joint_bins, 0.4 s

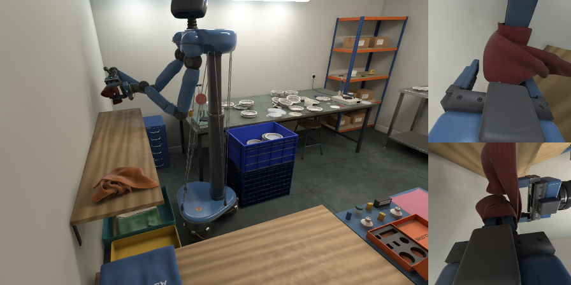R joints 7 37 89 74 -106 130, 617 -73 1311, 6 92 -38, -99 11 12, 15. L joints -34 12 117 -36 -53 -41, 613 -23 1300, 99 -11 -13, -16 -36 -92, 88. Torso joints 840. Base. Camera 363 1708 1676, -24 -87 -44, -96 27 -2

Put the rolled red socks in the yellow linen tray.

128 128 128 128 128 128 40 126 136 117 126 130 131 216 128 128 128 128
